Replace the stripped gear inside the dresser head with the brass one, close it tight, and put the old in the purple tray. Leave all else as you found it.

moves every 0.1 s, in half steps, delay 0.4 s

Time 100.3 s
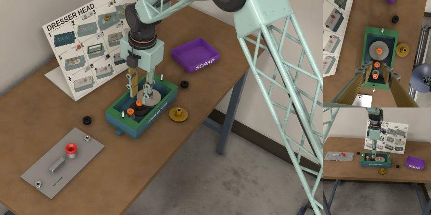C547 R505782524500600500583500444039e555617454

R502524499
hold
R500504500
hold
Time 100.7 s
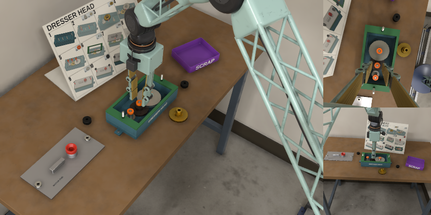C547 R505787524501600500583499444039e553620455

R498500501501502502475
hold
R502498499500500500500
hold
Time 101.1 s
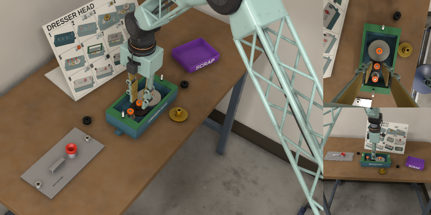C547 R505788524500600500583500444039e553620456

R500500500
hold
hold
hold
